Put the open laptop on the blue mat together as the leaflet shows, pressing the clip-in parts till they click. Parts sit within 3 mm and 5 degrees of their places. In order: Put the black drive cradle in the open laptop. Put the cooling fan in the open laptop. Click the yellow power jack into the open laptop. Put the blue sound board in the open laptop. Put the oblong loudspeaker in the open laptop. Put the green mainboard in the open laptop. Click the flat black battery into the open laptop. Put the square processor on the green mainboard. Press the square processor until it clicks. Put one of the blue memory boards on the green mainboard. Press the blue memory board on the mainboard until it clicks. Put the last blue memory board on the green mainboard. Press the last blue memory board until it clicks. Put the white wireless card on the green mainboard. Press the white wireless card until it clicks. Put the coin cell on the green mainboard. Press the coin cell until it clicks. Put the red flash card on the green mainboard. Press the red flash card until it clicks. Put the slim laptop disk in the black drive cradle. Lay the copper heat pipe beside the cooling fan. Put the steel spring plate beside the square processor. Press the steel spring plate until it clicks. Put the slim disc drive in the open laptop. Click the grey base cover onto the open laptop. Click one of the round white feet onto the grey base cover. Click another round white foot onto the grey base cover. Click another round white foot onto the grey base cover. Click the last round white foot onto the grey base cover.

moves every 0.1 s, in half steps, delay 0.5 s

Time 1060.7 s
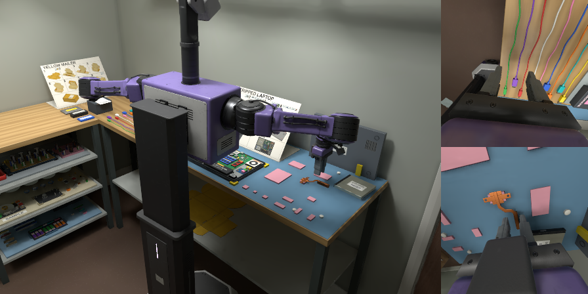C527 R614694580500600501569500572023e601608503 L408690686500600500569500572052e365612617

R517544486499502501500
R513550490
R507546493
R503534497
R500520500
hold
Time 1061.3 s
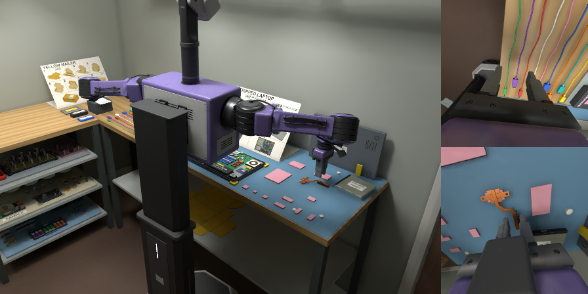C527 R615697579500600500569500572023e601608503 L408690686500600500569500572052e365612617

hold
hold
R501498499500500500477
hold
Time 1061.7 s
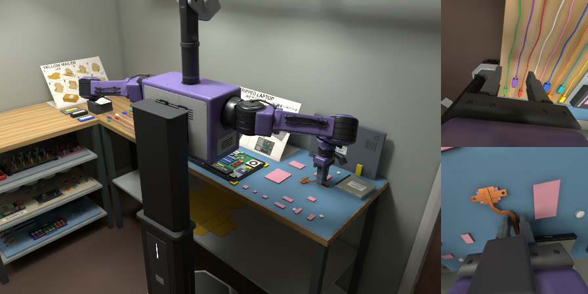C527 R617705578499600500570501572023e602610505 L408690686500600500569500572052e365612617

hold
R500500500
hold
hold
R500478500
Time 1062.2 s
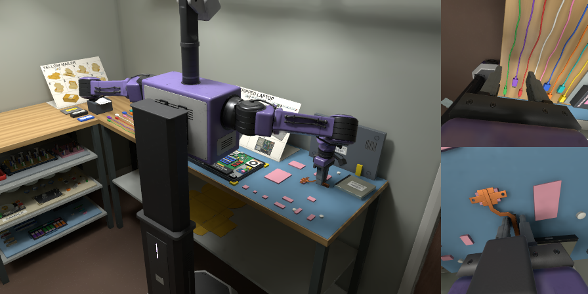C527 R616705578499600500570501572015e602610506 L408690686500600500569500572052e365612617

R496456501
R484440510
R466442522
R433454546e503492520
R400468569e509496550
R377484583e510498577
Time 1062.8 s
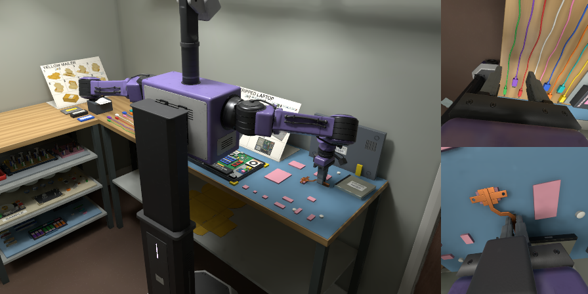C527 R617703578499600500570500572010e602610506 L408690686500600500569500572052e365612617

R369492589e509494595
R367496590e503496606
R367500590e494498614
R367500590e484502621
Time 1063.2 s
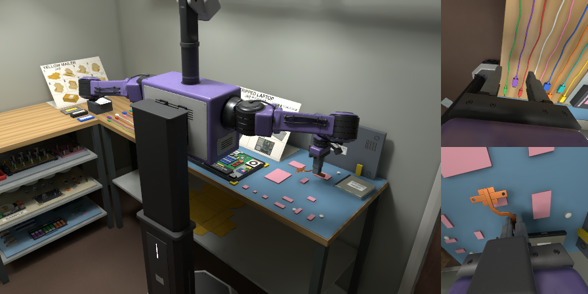C527 R609694583500600500570500572010e602607505 L408690686500600500569500572052e365612617

R369500589503498503500
R370502587
R376506582e456506618
R397514569501500501500e456514598
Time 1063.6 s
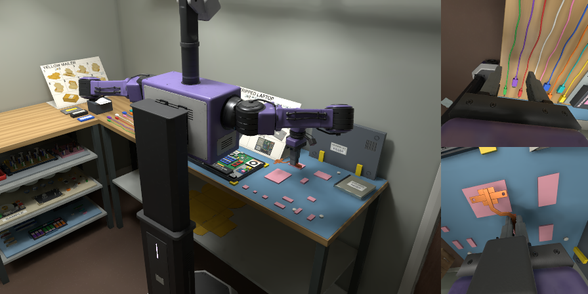C527 R583692601500600499570501572010e603606526 L408690686500600500569500572052e365613617

R424520551e462518573
R460516528e478514538
R486508511
hold
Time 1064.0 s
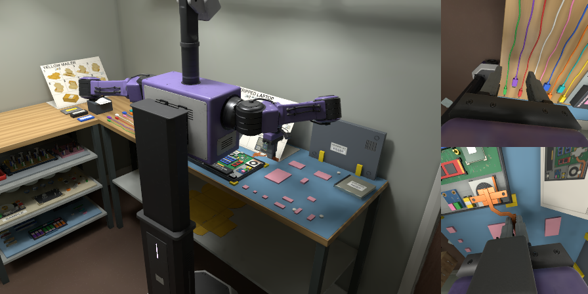C527 R560693616499600500569501572010e598606548 L408690686500600500569500572052e365612617

hold
hold
R500500500
hold
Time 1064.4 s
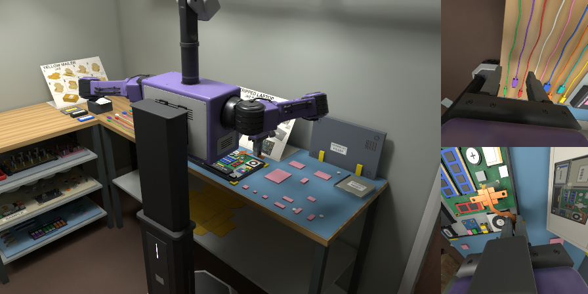C527 R550696623499600500569501572010e593609557 L408690686500600500569500572052e365612617

hold
hold
R499508499
R499516499
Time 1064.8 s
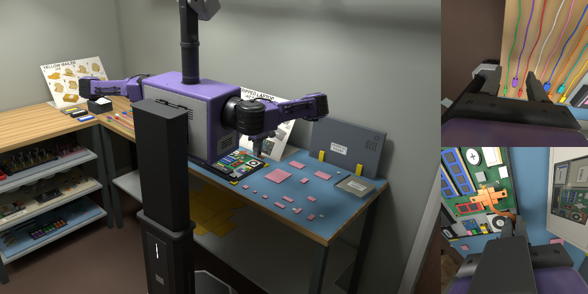C527 R550696623498600501569501572010e593609557 L408690686500600500569500572052e365612617

R499520499
R500518500
R500514500
R501514499
R500514497
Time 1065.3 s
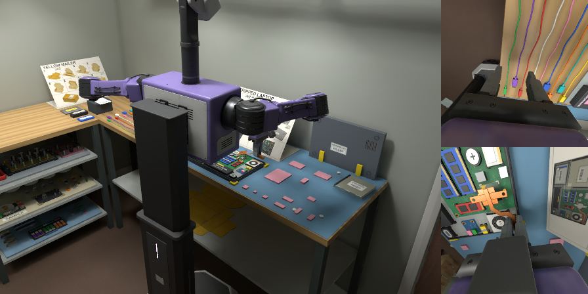C527 R550696623498600501569501572010e593609557 L408690686500600500569500572052e365612617

R499514499
hold
R500504500
hold
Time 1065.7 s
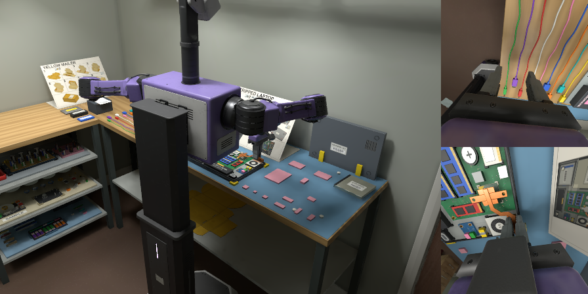C527 R550699623498600500569501572010e592611558 L408690686500600500569500572052e365612617

hold
R500502500499500501510
R500500500499500501508
hold
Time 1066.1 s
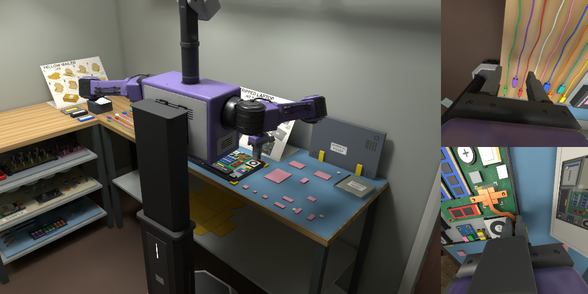C527 R550701623498600500569501572010e592612558 L408690686500600500569500572052e365612617

hold
R500494500
R501486499
R501480499e506494492
R500478500
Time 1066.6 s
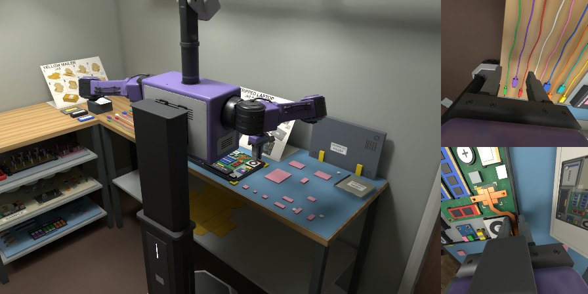C527 R550701623498600500569502572018e592612559 L408690686500600500569500572052e365612617

R500486500
hold
R500498500
hold
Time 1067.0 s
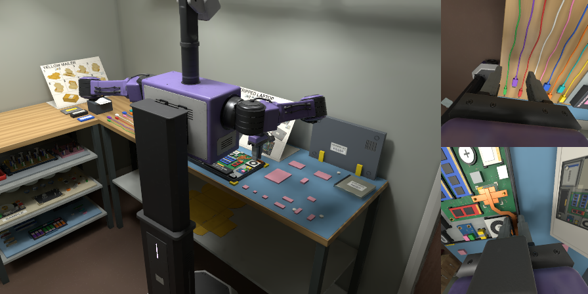C527 R550701623498600500569502572018e592611558 L408690686500600500569500572052e365612617

hold
R510488485 L519502485500508500524
R523478466 L540504467500518500500
R548476434501500499500e539480426 L569508444500532500500
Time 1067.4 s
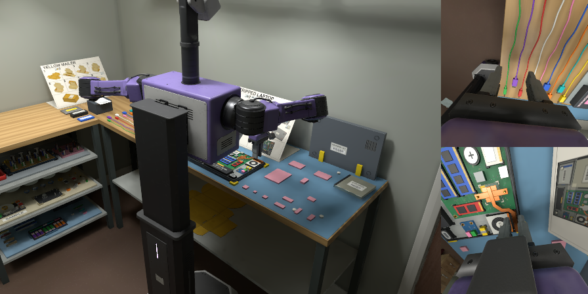C527 R550698623498600500569502572018e592610558 L408690686500600500569500572052e365612617

R565484406e545482400 L587510429500546500500
R578490388e547488376 L600512419500558500500
R582490381499500499500e537490363 L604512415500564500500
R582490381e526494355 L604512415497568500500
R582492381e513500350 L603514417497568500500
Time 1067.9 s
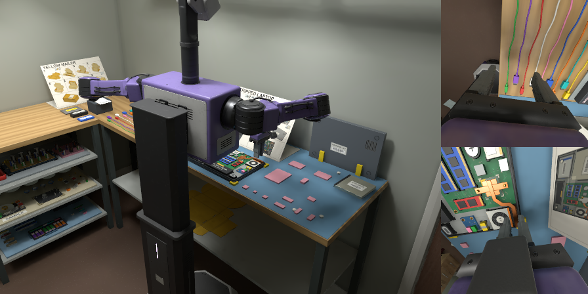C527 R553695618498600500569501572018e596608552 L414691681500600500576500565076e365612617

R582492381 L602514418499562499500
R584494379 L596512421500554500500
R584492380499500499500 L580508433500542500500
R582494381 L559506451500528500500
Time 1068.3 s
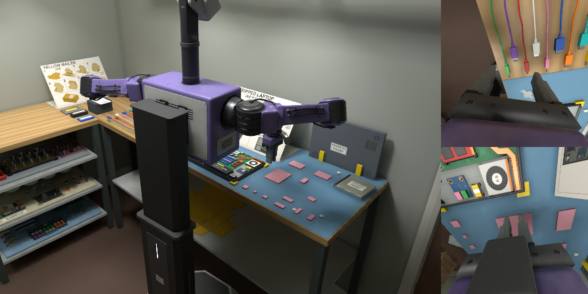C527 R566693600499600501569500572018e602606535 L430693668500600501593500538076e365612620

R579492384 L533504474499514499500
R575492391499498499500 L514502489
R562494406
R548496429
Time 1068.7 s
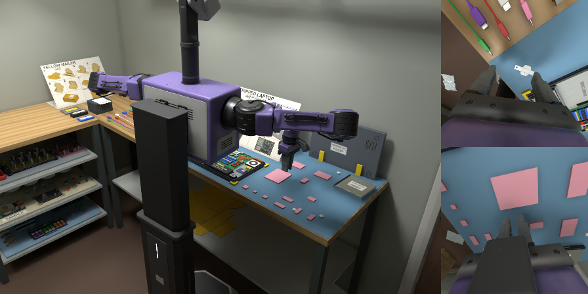C527 R582691577499600501569500572018e601606500 L449695653499600500600501498076e373611635

R529498458499500499500
hold
hold
hold
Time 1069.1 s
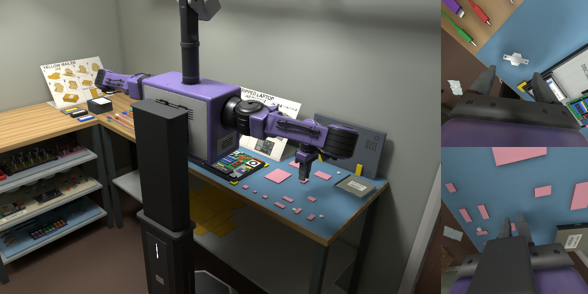C527 R594690559499600501569500572018e593609481 L453696649499600500600501491076e376610640

hold
hold
hold
hold
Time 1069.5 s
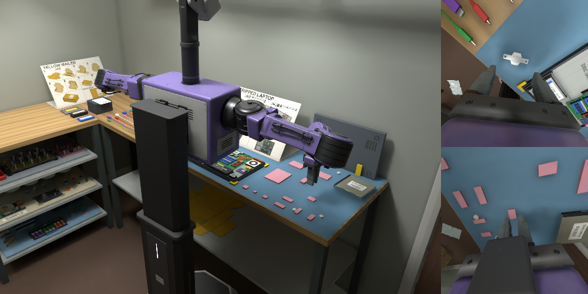C527 R599690552500600501569500573018e586611472 L453696649500600500600500492076e376610639

L498516510500504500500
L500532520501508499500
L501548521501510499500
L503554517501508499500
L501548510500506500500
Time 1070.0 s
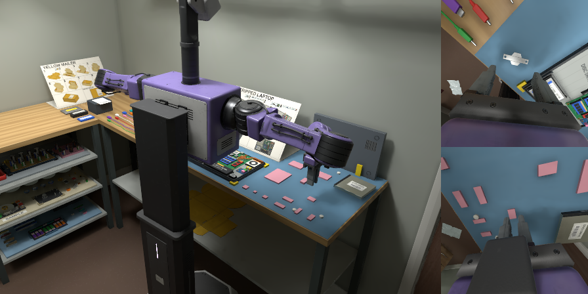C527 R599690552500600500569500573018e586611472 L453696649500600500600500492076e376610639

L499536504
L499520501
L499508499
hold
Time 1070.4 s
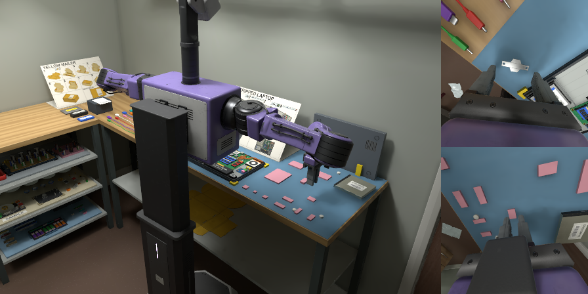C527 R599690552500600500569500573018e586611472 L454703652500600500599500487076e379610643

hold
R500500500 L499504499500500500480
hold
hold
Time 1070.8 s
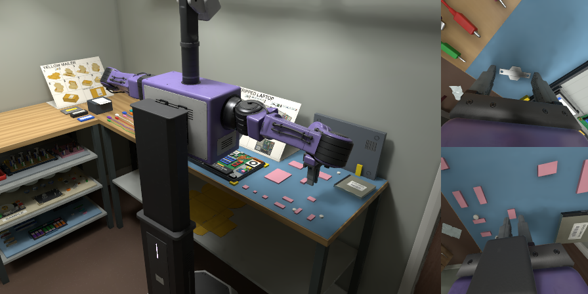C527 R599689552500600500569500573018e586611472 L454707653500600500599500485076e381611645

L500504500
hold
hold
L501476499500498500490
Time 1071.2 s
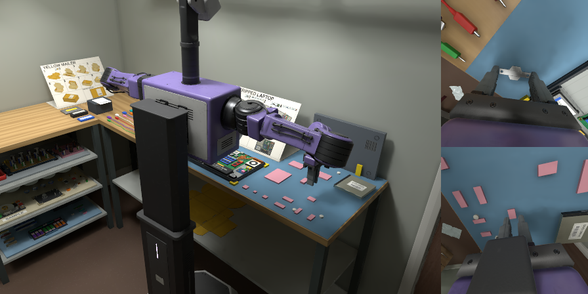C527 R599690552500600500569500573018e586611472 L454707653500600500599500485063e381611645

L510450496500496500500
L547432485500484500500
L587440471500472500500
L621458461500460500500
L638478455500454500500e644482602
L642492454499448499500e664484591
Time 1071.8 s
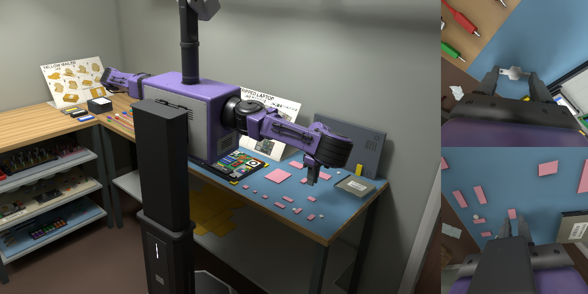C527 R599690552500600500569500573018e586611472 L453707653500600500599500485063e381611645

L645498451499444499500e672492570
L642498451499442499500e673494549
L644498450499440499500e672498528
L645500451500442497500e661500511
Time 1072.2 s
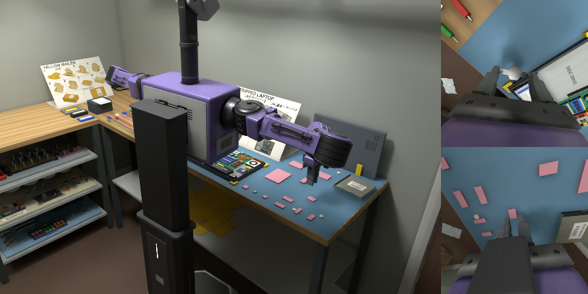C527 R598689552500600500569499573018e586611472 L466696649500600501600500500063e389609653

L643500452500446497500e656504494
L642502454500452497500e647508479
L634504457499460499500e635508469
L611512462500472497500e609516466
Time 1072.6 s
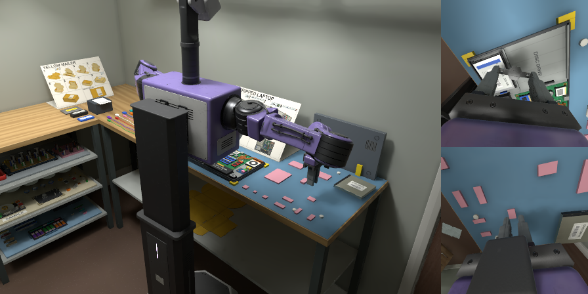C527 R599690552500600500569500573018e586611472 L491695641499600500595500533063e419606667

L581514471
L545512486
L518506496
hold
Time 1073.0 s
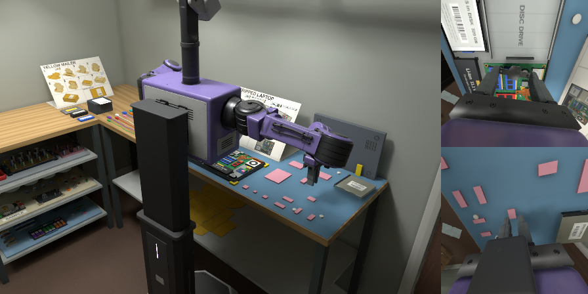C527 R599690552500600500569500573018e586611472 L516695632499600500579500562063e448607667

hold
hold
hold
hold
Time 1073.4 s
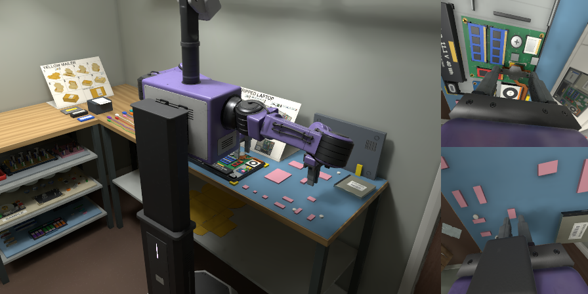C527 R599690552500600500569500573018e586610472 L533697626500600501570500571063e464609662

hold
hold
hold
L500506503499498501500
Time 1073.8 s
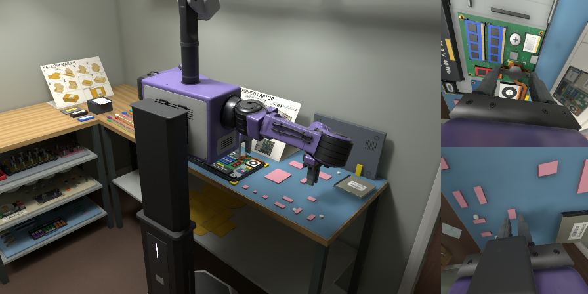C527 R599690552500600500569500573018e586610472 L533697626501600500570499571063e464609662

L501510504499496501500
L501514504499496501500
L500514503
L499512501
L499510499
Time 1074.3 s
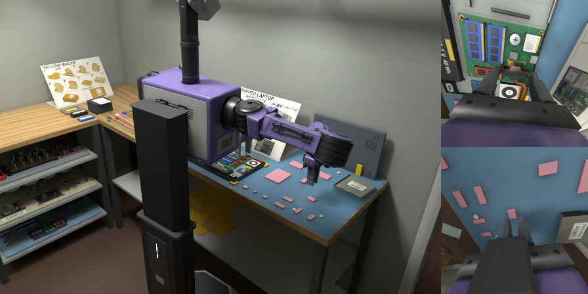C527 R599690552500600500569500573018e586610472 L533697626501600500570499571063e464609662

hold
hold
L500504500
L500500500
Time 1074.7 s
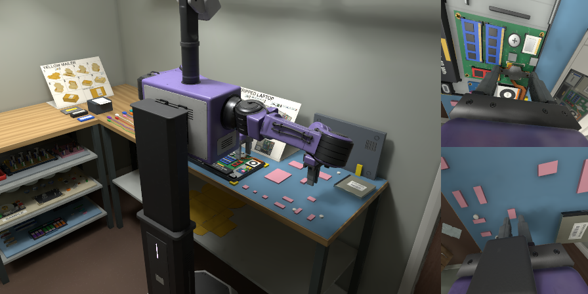C527 R599690552500600500569500573018e586610472 L533700627500600500569500572063e465610661

L499498499
hold
L499502499
L499504499
L499506499
L500506500
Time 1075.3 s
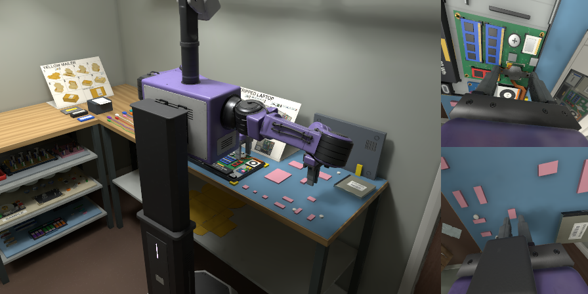C527 R599690552500600500569500573018e586610472 L533700627500600500569500572063e465610661

hold
hold
L500502500499500501510
L500502500499500501508
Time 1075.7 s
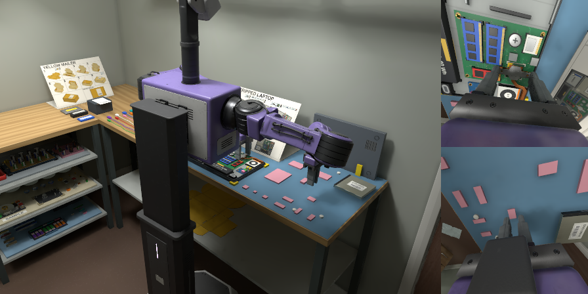C527 R599690552500600500569500573018e586610472 L533700627500600500569500572063e465610661

hold
L500498500
L500490500
L500484500e494500503
Le494500503
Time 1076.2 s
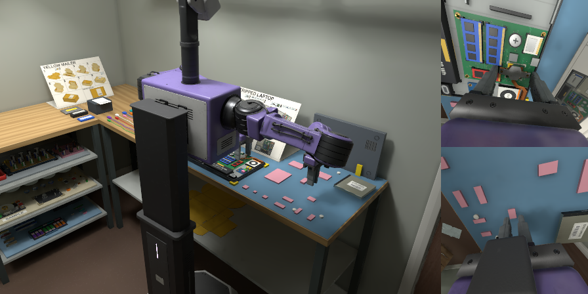C527 R599690552500600500569500573018e586610472 L533700627500600500569500572073e465610661

hold
hold
L500500500500500500460
L500500500500500500460
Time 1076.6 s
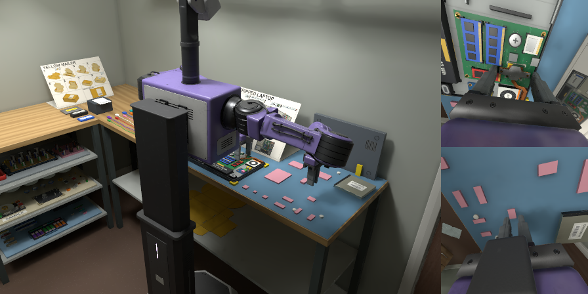C527 R599690552500600500569500573018e586610472 L533700627499600499569501572071e465610661

L500500500500500500460
L500500500500500500467
hold
hold
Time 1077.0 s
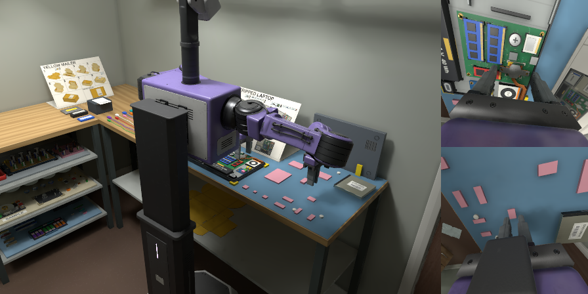C527 R599690552500600500569500573018e586611472 L533698627499600499569501572062e464610661

hold
hold
L496498501
L493500504
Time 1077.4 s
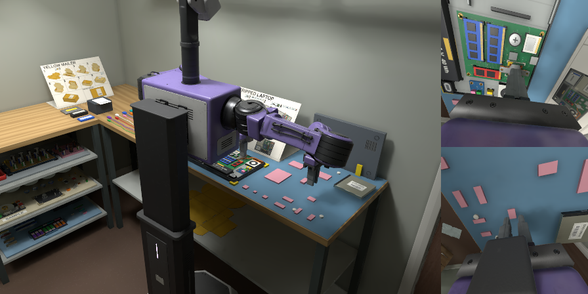C527 R599690552500600500569500573018e586611472 L533698627499600499569501572000e465610661

L494506506
L497514503
L500518500
L500518500
L500520500
R501502501 L500524500500500500500
hold
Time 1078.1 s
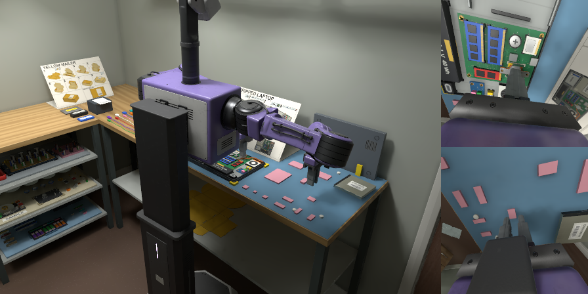C527 R599690552500600500569500573018e586611472 L533699627499600499569501572000e464610662

L499522499
L499508499
L499492499
L499482499
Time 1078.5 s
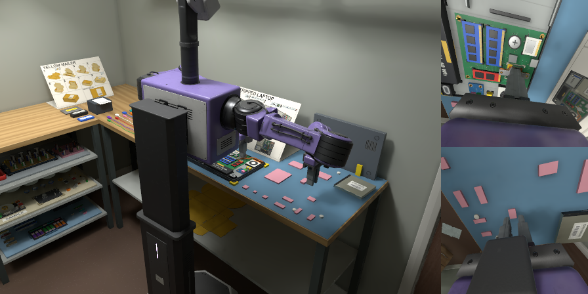C527 R598689552500600501569499573018e586610472 L533700627500600500569500572000e464611661

L500476500e494490503
L499480501
L497490500
hold
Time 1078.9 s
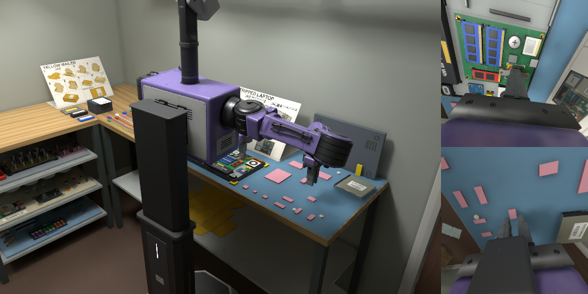C527 R599690552500600500569500573018e586611472 L533700627500600500569500572000e464610662

hold
hold
hold
hold
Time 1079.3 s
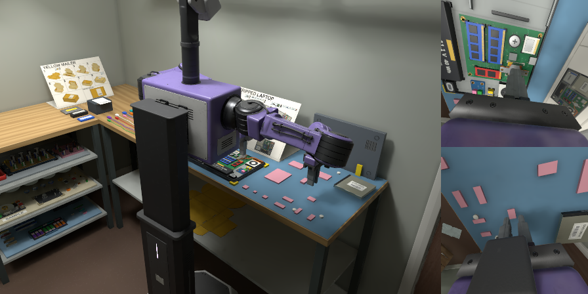C527 R599690552500600500569500572018e586610472 L532696627500600500569501572000e463609662

L500500500
hold
hold
L500512500
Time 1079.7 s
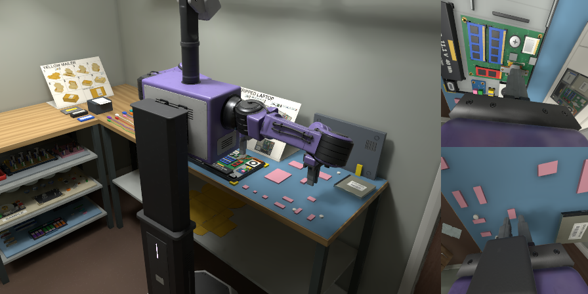C527 R599690552500600500569500573018e586610472 L533696627500600499569501572000e463608662

L500522500
L500530500
L500528500
L500526500
L499530499
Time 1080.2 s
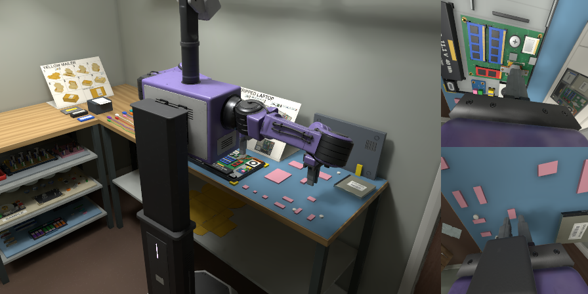C527 R599690552500600500569500573018e586610472 L533696627500600499569501572000e463608662

L499534499e499526499
L499536499e499526499
L499536499
hold
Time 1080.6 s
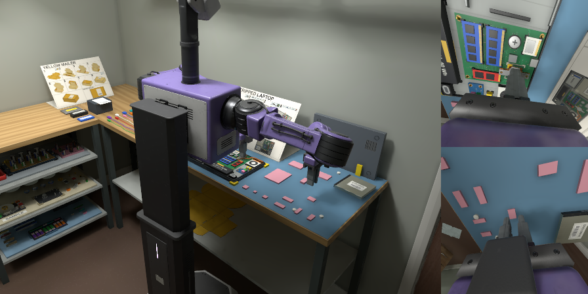C527 R599689552500600500569500573018e586610472 L533700627500600500569500572000e464610661

hold
hold
hold
L499518499
